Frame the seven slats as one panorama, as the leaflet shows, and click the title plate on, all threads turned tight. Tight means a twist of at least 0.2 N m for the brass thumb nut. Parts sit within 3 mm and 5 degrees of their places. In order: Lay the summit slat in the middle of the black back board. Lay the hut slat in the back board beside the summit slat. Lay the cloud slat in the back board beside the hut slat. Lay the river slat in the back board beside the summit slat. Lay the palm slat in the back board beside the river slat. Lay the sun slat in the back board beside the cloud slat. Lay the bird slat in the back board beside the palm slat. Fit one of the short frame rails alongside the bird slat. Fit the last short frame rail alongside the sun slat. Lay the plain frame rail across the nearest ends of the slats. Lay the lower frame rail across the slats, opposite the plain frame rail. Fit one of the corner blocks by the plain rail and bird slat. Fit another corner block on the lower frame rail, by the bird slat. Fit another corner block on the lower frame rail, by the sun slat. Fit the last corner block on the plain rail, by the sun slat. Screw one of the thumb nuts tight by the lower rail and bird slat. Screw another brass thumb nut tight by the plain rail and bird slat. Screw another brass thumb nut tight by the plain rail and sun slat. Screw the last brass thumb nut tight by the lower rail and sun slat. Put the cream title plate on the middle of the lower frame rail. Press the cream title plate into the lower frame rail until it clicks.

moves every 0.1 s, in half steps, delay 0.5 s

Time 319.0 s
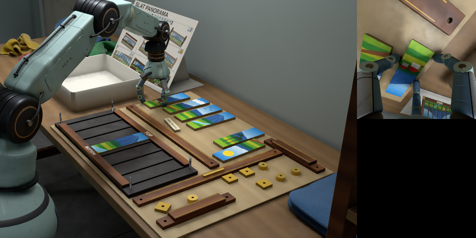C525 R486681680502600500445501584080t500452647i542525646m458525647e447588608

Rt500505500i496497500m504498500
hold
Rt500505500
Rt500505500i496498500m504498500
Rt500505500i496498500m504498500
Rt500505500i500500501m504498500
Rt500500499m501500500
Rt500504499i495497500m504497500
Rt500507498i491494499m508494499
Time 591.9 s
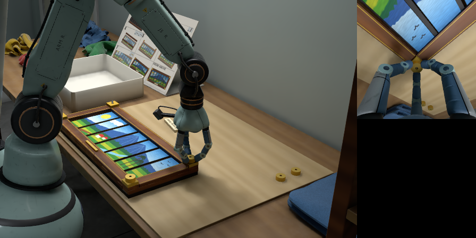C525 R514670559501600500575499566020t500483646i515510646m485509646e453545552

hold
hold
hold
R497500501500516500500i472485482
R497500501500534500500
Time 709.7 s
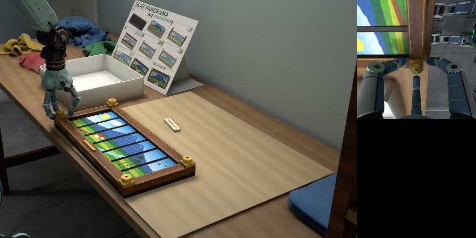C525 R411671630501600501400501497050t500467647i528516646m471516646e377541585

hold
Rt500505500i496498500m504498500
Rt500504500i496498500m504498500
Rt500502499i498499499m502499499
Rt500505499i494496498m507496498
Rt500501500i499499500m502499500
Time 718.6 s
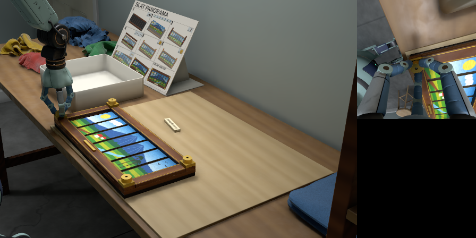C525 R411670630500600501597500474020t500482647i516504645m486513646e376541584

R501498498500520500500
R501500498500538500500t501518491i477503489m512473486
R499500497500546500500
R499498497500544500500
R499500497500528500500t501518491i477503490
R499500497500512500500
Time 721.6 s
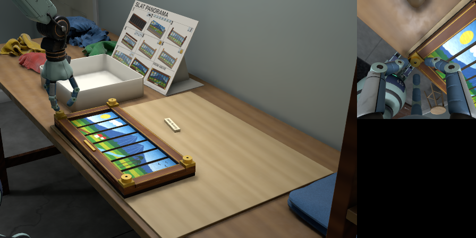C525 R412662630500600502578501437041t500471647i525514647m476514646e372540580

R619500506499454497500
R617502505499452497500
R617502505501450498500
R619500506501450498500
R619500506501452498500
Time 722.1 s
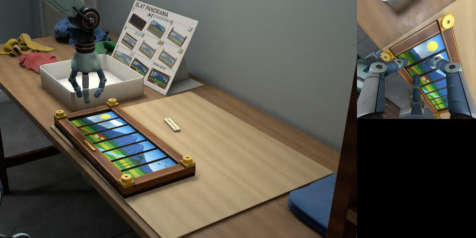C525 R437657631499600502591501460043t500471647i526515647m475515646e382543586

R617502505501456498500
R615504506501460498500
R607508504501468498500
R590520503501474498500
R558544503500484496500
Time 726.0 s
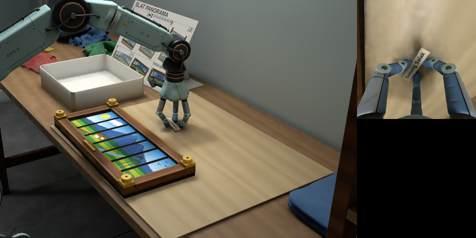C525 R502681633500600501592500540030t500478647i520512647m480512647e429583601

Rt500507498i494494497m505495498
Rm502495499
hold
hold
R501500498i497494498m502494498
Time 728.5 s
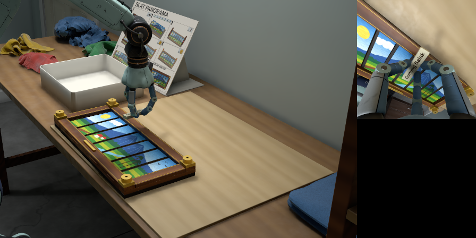C525 R473661608500600502557502418021t500479647i514510645m486511645e404553587

R429500440499600502500
R429508440499590502500
R436520448499574502500
R457534464497546501500
R480540482497520501500
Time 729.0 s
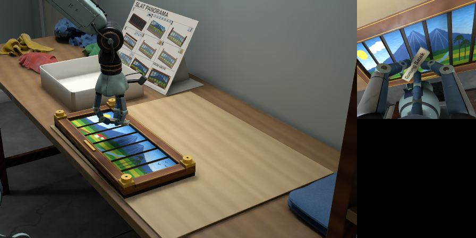C525 R456661594501600502466502406021t500479647i514510645m486511645e390545581

R494528495500506500500
hold
hold
hold
hold
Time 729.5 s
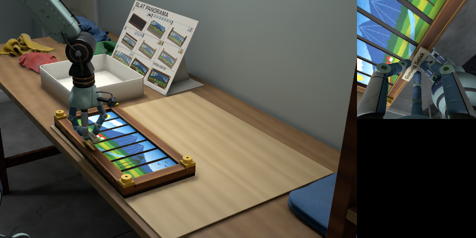C525 R441666581502600501416502446021t500479647i514510645m486511645e379541578

R498504499508500484500
R497508496515502469500
R496510494509502476500
R499512497
hold
R500502500
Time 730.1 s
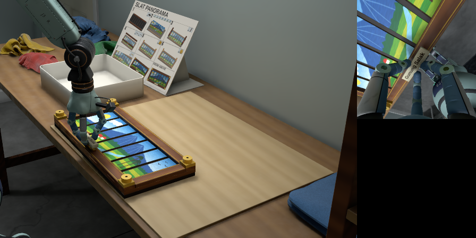C525 R440669580502600501415502447021t500479647i514510645m486511645e381541578

hold
hold
hold
hold
R500504500
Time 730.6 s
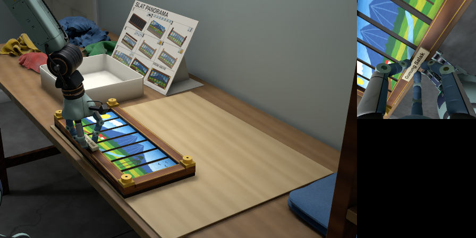C525 R441671580517598507416518448021t500479647i514510645m486511645e377540577

R501508503
R501510503
R500508500
hold
R500502500
R500500500
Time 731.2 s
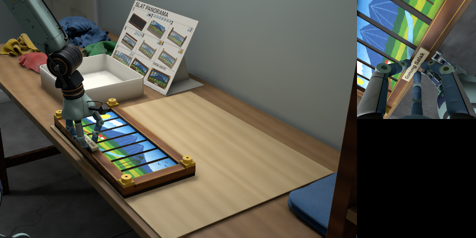C525 R440671580517598507416518448021t500479647i514510645m486511645e377540577

hold
hold
hold
hold
hold
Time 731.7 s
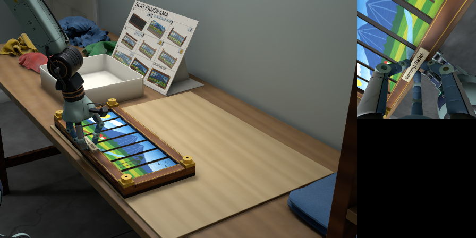C525 R440673580517598507416518448021t500478647i513510645m487510644e379541577

Rt500504498i499498499m501498499
Rt500501500i500499500m500499500
Rt500498500i502501500m498501500
Rt500497500i503502500m497502500
hold
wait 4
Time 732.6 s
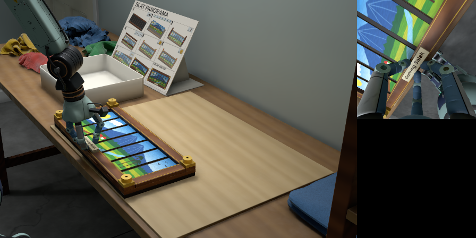C525 R440673580517598507416518448022t500477647i514510645m486511645e379541577

hold
R500492500
R500486500
R504482502i503500501m498500501
R506482505i504500501m496500502
R506488505m496500502
Ri503501501m496500501
hold
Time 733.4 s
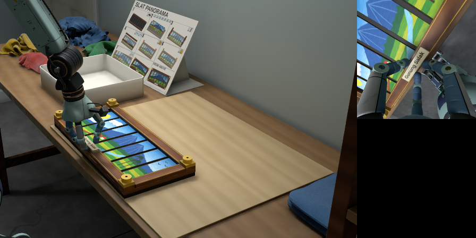C525 R440672580517598508416518448028t500475647i516512645m484512644e378540577

Rt500506500i497498501m503498501
hold
Ri496497500m504498500
Rt500506500i495497500m505497500
Rt500505500i495497500m505497500
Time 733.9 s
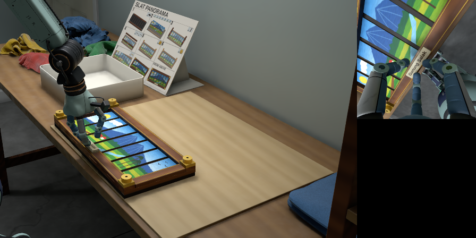C525 R442669581517598507416518448032t500475647i520512646m480512646e375540577

Rt500505500m505497500
Rt500506500i495497500m505497500
Rt500505500i495497500m505497500
Rt500506500i495497500m505497500
Rt500506500i495497500m506497500
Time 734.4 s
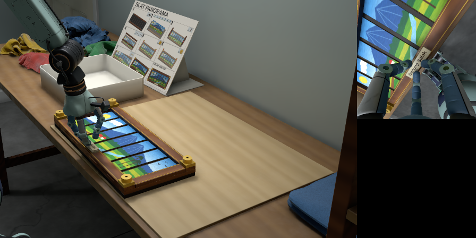C525 R442669581517598508416518448021t500482647i516509647m484509647e375540577

Rt500506499i495497499m506497499
Rt500503499m504498499
Rt500505498i494496497m506496497
hold
hold
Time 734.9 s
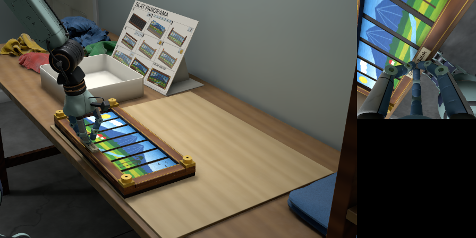C525 R442669581517598508416518448005t500490647i509506647m491505647e375540577

R500508500
R499516502m506496497
R499514502
R500514500m505497497
R502516501
R502518501
R501520503m505498498
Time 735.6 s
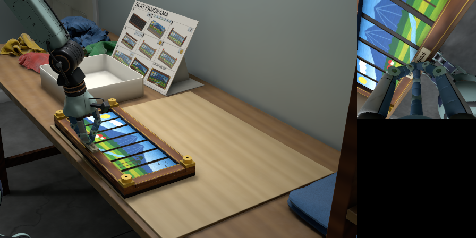C525 R441670581517598508416518448000t500493647i507504647m494504647e376540577

R501522503i495498498
R503524504t500504497
R503526504
hold
R503526504i495500499m505500499
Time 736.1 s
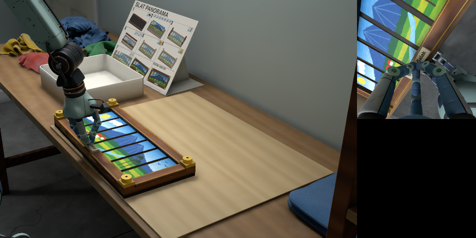C525 R441670581517598507416518448000t500493647i507503646m493503646e377540577

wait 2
R505514504m504501499
R503504504t500504498
R504498502
R502492501
R499492502t500498499i501501499m499501499
Rt500488500i510506500m490507500
R500500500t500482500i515510500m485510500
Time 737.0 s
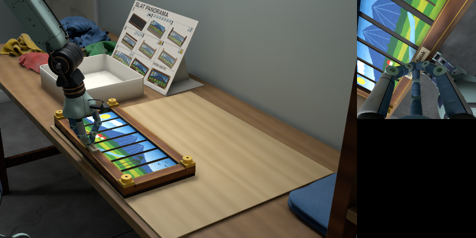C525 R441670581517598507416518448000t500492647i507503646m494503646e377540577

Rt500484501i514509501m485509501
Rm490505501
hold
Ri502500500m499500500
hold
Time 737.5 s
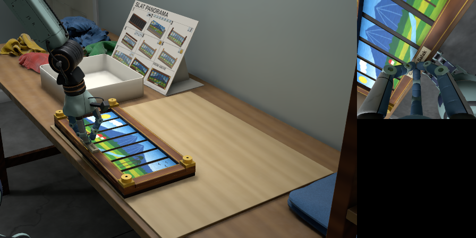C525 R441669581517598508416518448009t500486646i510506646m490507646e375540577

R497506496t500501500i500499500
R494512495m500499500
R494514495
R496514498
R500512500
R502510501
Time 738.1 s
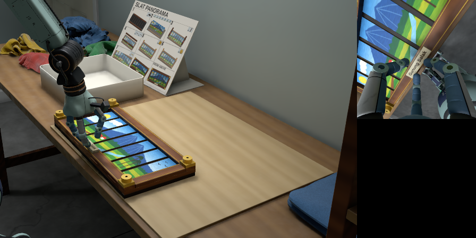C525 R441669581517598508416518448036t500474647i522513647m478513647e376540577

hold
hold
hold
Rt500506500i495498500m503499501
hold
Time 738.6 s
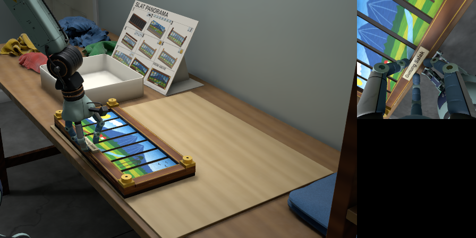C525 R440672580517598508416518448035t500475647i522513647m478512646e378540577

Rt500506500m504499501
Rt500500499i495497500m504498500
Ri495497500m504498500
Ri500499500m504498500
Rm504498500
R502506501m504498500
Rm504498500
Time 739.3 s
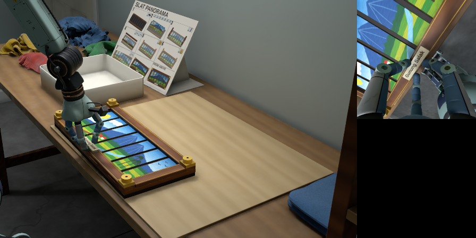C525 R440672580516598508416518448029t500478648i518511647m479512647e378541577

Rm504498500
Ri499500500m500500501
Rt500504499i495497498m503498499
Rt500506498i492496496m506496497
Ri493496497
hold
Rt500505498i498496499
Rm504495498
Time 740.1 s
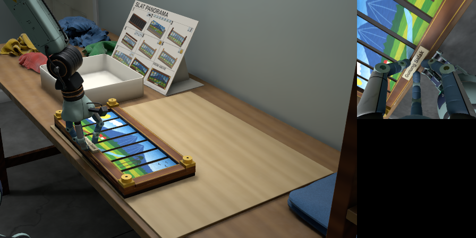C525 R440672580516598508416518448025t500477647i517510647m484510646e378541577

Rm503495498
hold
R502502501
R502498501
R502496501t500506498i499495499
hold
Rt500504499i496496498m504496498
Ri495496497
Rt500503499m504496498
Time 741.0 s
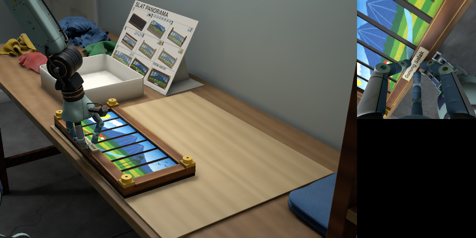C525 R440673580517598508416518448020t500478646i513509645m486510645e378541577

Ri496496498
Rt500504499i496495498m504495498
Rt500505498i495495497m505495497
R502498501t500505498m506494497
Ri495495497
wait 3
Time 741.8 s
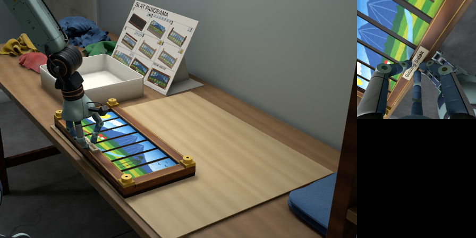C525 R440672580517598508416518448016t500481645i511509645m488509645e378540577

R504498502
hold
hold
hold
hold
R504496502
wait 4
R500500500500500500500
hold
hold
hold
R500500500
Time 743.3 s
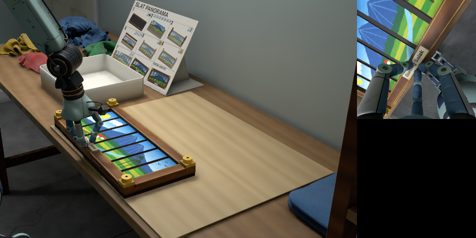C525 R440672580516598507416518448011t500483645i508508644m491508644e377540577

hold
hold
Rm502496498
hold
Rt500499500i503499500m498499500
Rt500495501i510503502m491503502
Rt500492502i514506503m486505503
Rt500492502i513506503m487506503
hold
Rm497502500
Ri501500500
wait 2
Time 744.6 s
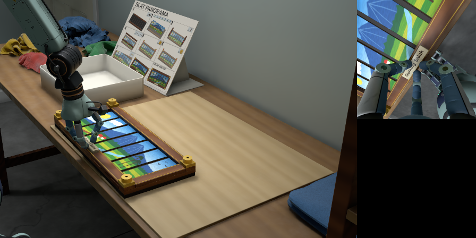C525 R440672580516598507416518448021t500479646i515509645m485509645e377540577

R502486501
R504470502t500494500i505503500m495503500
R503454499501500498500t500483500i515509500m485508500
R501442498
R500428500m489506500
R500420500
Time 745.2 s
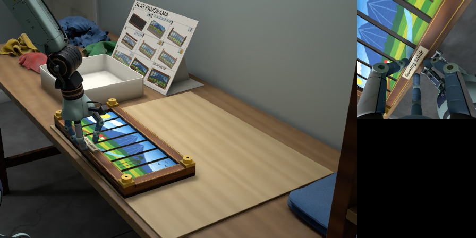C525 R440671580516598507416518448036t500474647i522513647m478513646e377540577

R500418500
R500422500
R500440500
R500456500
R500476500
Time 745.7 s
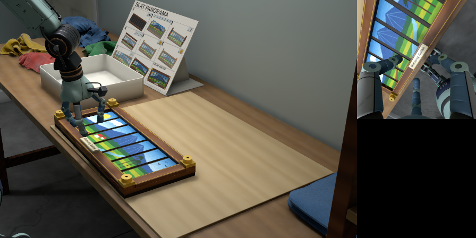C525 R440656580517598508417519448068t500458647i536521647m464521646e365538577

hold
hold
hold
hold
hold
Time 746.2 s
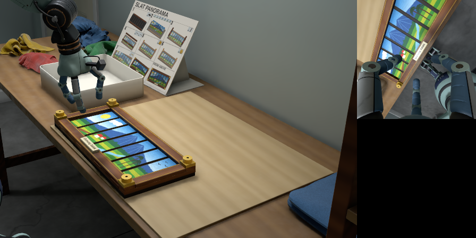C525 R440639580517598508417519448070t500457647i537522647m463521646e352538576

hold
hold
hold
hold
hold
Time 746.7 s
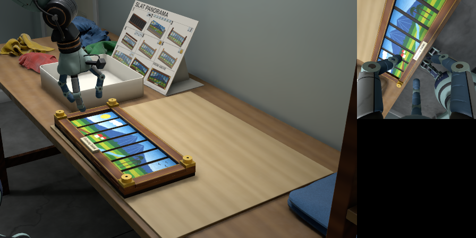C525 R440639580517598508416519448070t500457647i537522647m463521646e352538576

hold
hold
hold
hold
hold
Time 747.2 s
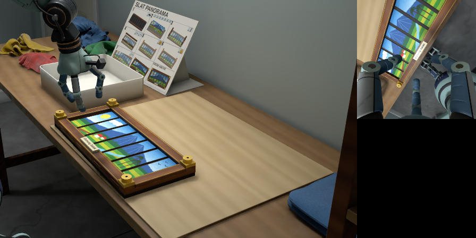C525 R440639580517598508416519448070t500457647i537522647m463521646e352538577

done
